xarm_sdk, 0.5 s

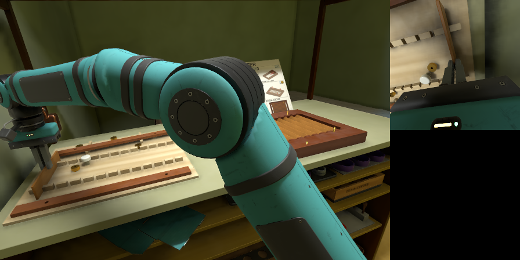R 509 763 52, 0 0 -100, -27 96 0, 5. Base. Camera -43 322 346, 93 -2 -37, -4 -100 -7
arm.set_servo_cartesian([509.0, 763.4, 52.3, 179.8, -0.1, -164.3])
arm.set_gripper_position(38)
base.move(0.0, 0.0, 0.0)

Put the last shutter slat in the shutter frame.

arm.set_servo_cartesian([510.2, 761.1, 105.1, 179.8, -0.1, -164.3])
arm.set_gripper_position(0)
